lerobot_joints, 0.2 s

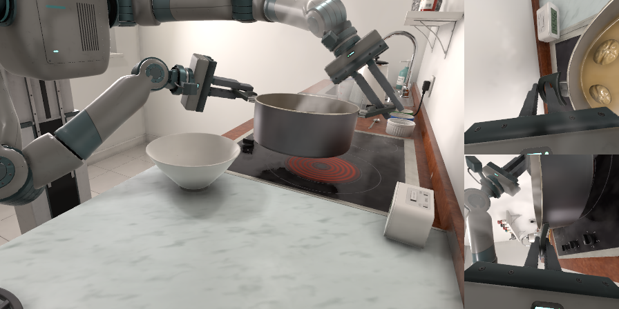R joints 36 16 -50 120 -153 47 -62, 602 140 159, 55 82 -19, -28 -3 -96, 12. L joints 95 20 -104 59 72 -44 -39, 955 147 162, 69 -12 -71, -72 -3 -70, 18. Torso joints 773. Camera 937 -602 311, -41 83 -38, 89 46 4
{"right_j1.pos": 36.1, "right_j2.pos": 16.4, "right_j3.pos": -49.6, "right_j4.pos": 120.4, "right_j5.pos": -152.8, "right_j6.pos": 47.4, "right_j7.pos": -61.9, "right_grip.pos": 9, "left_j1.pos": 95.1, "left_j2.pos": 19.9, "left_j3.pos": -103.9, "left_j4.pos": 59.1, "left_j5.pos": 71.6, "left_j6.pos": -44.4, "left_j7.pos": -39.1, "left_grip.pos": 14, "t1.pos": 773.1}

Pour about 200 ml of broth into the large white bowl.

{"right_j1.pos": 38.4, "right_j2.pos": 23.2, "right_j3.pos": -48.0, "right_j4.pos": 127.4, "right_j5.pos": -143.8, "right_j6.pos": 47.9, "right_j7.pos": -61.0, "right_grip.pos": 0, "left_j1.pos": 100.1, "left_j2.pos": 21.1, "left_j3.pos": -105.8, "left_j4.pos": 68.7, "left_j5.pos": 67.4, "left_j6.pos": -50.6, "left_j7.pos": -25.5, "left_grip.pos": 0, "t1.pos": 772.9}
